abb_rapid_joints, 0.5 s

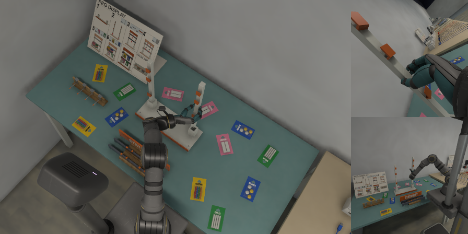R joints -33 41 7 102 76 -84 53, 567 150 1064, 100 -1 -1, -1 -100 0, 15, tips 13 26 105, 20 53 105, 5 53 105. Torso joints 586. Base. Camera -93 -154 2453, 37 23 -90, 59 -81 4
MoveAbsJ [-33.2,41.2,6.6,102.1,76.2,-84.5,53.0], vmax, fine, tool0;
g_MoveTo 14.7;
Set_thumb [12.8,26.1,104.6];
Set_index [20.1,53.4,105.3];
Set_middle [4.9,53.3,105.4];
Set_torso [585.8];
Set_base [0.0,0.0,0.0];

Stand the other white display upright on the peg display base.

MoveAbsJ [-33.3,43.7,6.4,101.4,75.8,-84.9,54.8], vmax, fine, tool0;
g_MoveTo 0.4;
Set_thumb [14.9,45.6,97.8];
Set_index [18.6,44.9,102.7];
Set_middle [5.1,44.4,102.0];
Set_base [0.1,0.1,0.0];
